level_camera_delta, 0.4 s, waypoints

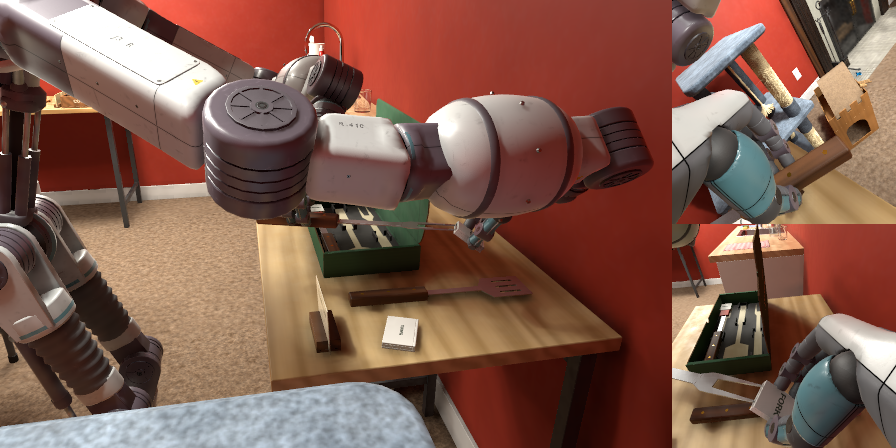R 231 332 769, -55 83 11, 19 0 98, 32, tips 21 25 153, 30 77 154, 6 76 154. L -65 323 829, -3 99 -10, 30 11 95, 22, tips 22 -32 153, 30 -75 154, 5 -74 154. Base. Camera 502, 0 38 92, 100 1 0

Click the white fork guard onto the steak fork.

R495494503494498470485t504535490i500481493m500488495 L500500500500500500485t501468489i499519492m502512495 B500500500
